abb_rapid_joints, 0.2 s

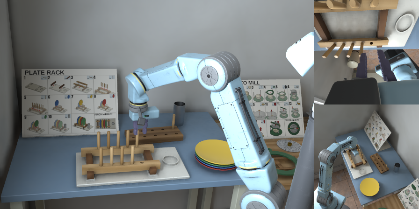R joints -5 24 -8 95 -16 73 5, 558 -14 1021, -1 0 -100, -51 -86 0, 24. Torso joints 467. Camera -153 886 1638, 52 -75 -40, -80 -60 6
MoveAbsJ [-4.5,23.7,-8.5,95.1,-16.2,72.8,5.2], vmax, fine, tool0;
g_MoveTo 23.5;
Set_torso [466.6];

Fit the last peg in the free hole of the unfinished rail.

MoveAbsJ [1.0,25.8,-9.1,92.1,-16.1,74.1,-1.5], vmax, fine, tool0;
